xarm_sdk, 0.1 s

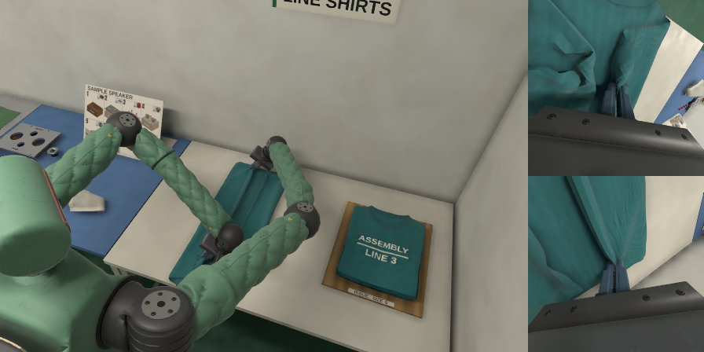R 1020 -90 809, 7 55 -84, 1 84 55, 2. L 515 -89 815, 1 54 -84, 1 84 54, 5. Base. Camera -169 -562 2059, 66 23 -72, 33 -94 0
right.set_servo_cartesian([1020.0, -90.4, 808.8, 146.8, 3.1, 177.5])
right.set_gripper_position(19)
left.set_servo_cartesian([515.2, -89.1, 814.6, 147.0, 0.0, 179.3])
left.set_gripper_position(37)
base.move(0.0, 0.0, 0.0)

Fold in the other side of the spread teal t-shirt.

right.set_servo_cartesian([1019.8, -90.0, 809.1, 146.7, 3.1, 177.5])
right.set_gripper_position(96)
left.set_servo_cartesian([515.5, -89.4, 815.3, 146.9, 0.0, 179.3])
left.set_gripper_position(153)
